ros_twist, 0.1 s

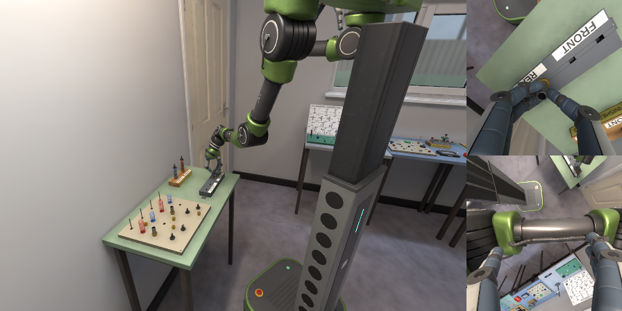R 249 -232 1642, 0 0 -100, 100 0 0, 126, tips 0 -75 146, 12 74 147, -12 74 147. L 568 156 901, -1 -6 -100, 20 98 -6, 6, tips 0 12 145, 12 -11 146, -12 -11 146. Base. Camera -365 775 1537, 70 -57 -43, -63 -78 2

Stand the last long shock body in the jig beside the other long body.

right_twist: {linear: {x: 0.000, y: 0.000, z: 0.000}, angular: {x: 0.00, y: 0.00, z: 0.00}}
right_gripper: {position: 0.126}
right_thumb: {thumb_x: 0.000, thumb_y: 0.000, thumb_z: 0.000}
right_index: {index_x: 0.000, index_y: 0.000, index_z: 0.000}
right_middle: {middle_x: 0.000, middle_y: 0.000, middle_z: 0.000}
left_twist: {linear: {x: -0.002, y: -0.003, z: 0.017}, angular: {x: 0.00, y: 0.00, z: 0.00}}
left_gripper: {position: 0.011}
left_thumb: {thumb_x: 0.000, thumb_y: 0.016, thumb_z: 0.001}
left_index: {index_x: 0.000, index_y: -0.016, index_z: 0.001}
left_middle: {middle_x: 0.000, middle_y: -0.016, middle_z: 0.000}
cmd_vel: {linear: {x: 0.000, y: 0.000}, angular: {z: 0.00}}
